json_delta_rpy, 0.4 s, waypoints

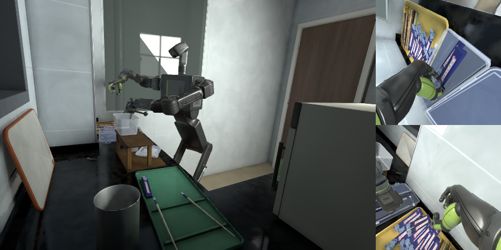R 328 -374 1082, 23 14 -96, 97 1 24, 19, tips 17 23 107, 17 71 108, 6 44 74, -10 41 66, -22 39 60. L 397 -205 849, 53 4 -85, 44 84 32, 8, tips 15 -30 124, 16 -61 125, 7 -44 66, -10 -42 59, -22 -41 53. Base. Camera 1143 842 1214, -80 -55 -23, -58 81 7

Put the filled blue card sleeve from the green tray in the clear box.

{"right": {"position": {"x": -0.1, "y": 0.1, "z": 0.0}, "grip": 0.20, "thumb": {"thumb_x": 0.0, "thumb_y": -0.1, "thumb_z": 0.0}, "index": {"index_x": 0.0, "index_y": 0.1, "index_z": -0.2}, "middle": {"middle_x": 0.0, "middle_y": 0.4, "middle_z": -0.2}, "ring": {"ring_x": 0.0, "ring_y": 0.0, "ring_z": -0.3}, "little": {"little_x": 0.1, "little_y": 0.1, "little_z": -0.2}}, "left": {"position": {"x": 4.2, "y": -1.3, "z": -4.9}, "rotation": {"roll": 0.0, "pitch": 0.0, "yaw": -0.5}, "grip": 0.00, "thumb": {"thumb_x": 0.2, "thumb_y": -7.5, "thumb_z": -1.9}, "index": {"index_x": 1.0, "index_y": 6.8, "index_z": -1.9}, "middle": {"middle_x": -0.1, "middle_y": 0.1, "middle_z": -0.5}, "ring": {"ring_x": -0.3, "ring_y": -0.2, "ring_z": -0.4}, "little": {"little_x": 0.3, "little_y": 0.0, "little_z": -0.6}}, "base": {"forward": 0.0, "left": 0.2, "turn_left": 0.0}}
